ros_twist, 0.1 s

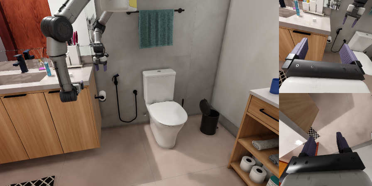R 202 5 1014, 0 0 -100, -100 8 0, 60. L 253 346 1018, 38 -92 -5, -92 -38 0, 94. Base. Camera -313 1174 1385, 15 -89 -44, -99 -16 -3

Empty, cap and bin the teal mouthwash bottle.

right_twist: {linear: {x: 0.000, y: 0.000, z: 0.000}, angular: {x: 0.00, y: 0.00, z: 0.00}}
right_gripper: {position: 0.060}
left_twist: {linear: {x: 0.000, y: 0.000, z: 0.000}, angular: {x: 0.00, y: 0.00, z: 0.00}}
left_gripper: {position: 0.094}
cmd_vel: {linear: {x: 0.188, y: 0.075}, angular: {z: -0.58}}
